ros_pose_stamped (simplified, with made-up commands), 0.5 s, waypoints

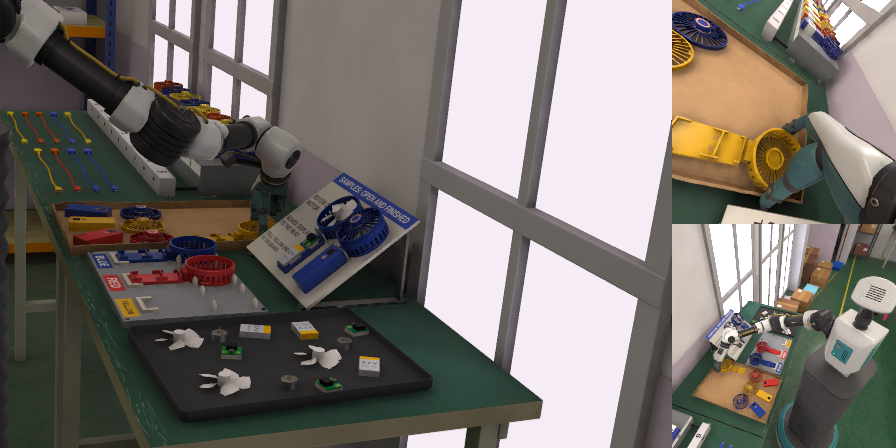R 416 -572 29, -1 -1 -100, 95 32 -1, 96, tips 15 -15 122, 23 99 126, 7 103 126, -10 40 66, -22 39 59. Base. Camera -1581 -940 645, 95 10 -28, 13 -99 9
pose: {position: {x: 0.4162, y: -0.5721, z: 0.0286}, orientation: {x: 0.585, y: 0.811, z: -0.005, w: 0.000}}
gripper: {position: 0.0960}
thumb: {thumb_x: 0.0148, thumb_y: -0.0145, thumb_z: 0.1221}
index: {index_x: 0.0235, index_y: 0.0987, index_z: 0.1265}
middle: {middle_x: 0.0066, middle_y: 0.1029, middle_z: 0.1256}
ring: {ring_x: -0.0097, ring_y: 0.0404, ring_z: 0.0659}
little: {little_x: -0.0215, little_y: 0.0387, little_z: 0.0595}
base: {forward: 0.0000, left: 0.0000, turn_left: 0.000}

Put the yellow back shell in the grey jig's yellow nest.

pose: {position: {x: 0.4159, y: -0.5719, z: 0.0276}, orientation: {x: 0.585, y: 0.811, z: -0.004, w: 0.001}}
thumb: {thumb_x: 0.0149, thumb_y: -0.0119, thumb_z: 0.1234}
index: {index_x: 0.0235, index_y: 0.1037, index_z: 0.1255}
middle: {middle_x: 0.0065, middle_y: 0.0956, middle_z: 0.1255}
ring: {ring_x: -0.0098, ring_y: 0.0399, ring_z: 0.0662}
little: {little_x: -0.0205, little_y: 0.0386, little_z: 0.0596}
base: {forward: 0.0001, left: 0.0000, turn_left: 0.000}
